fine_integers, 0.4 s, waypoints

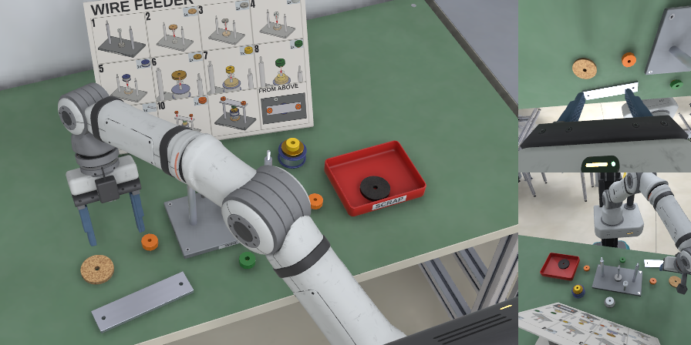R 623 188 946, -41 11 -90, -26 -97 0, 73. Camera -191 506 2099, 52 -39 -76, -59 -81 2
62303,18799,94625,-29889,3991,6684,7257

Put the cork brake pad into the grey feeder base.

63498,23038,90920,-29845,4005,6640,7257
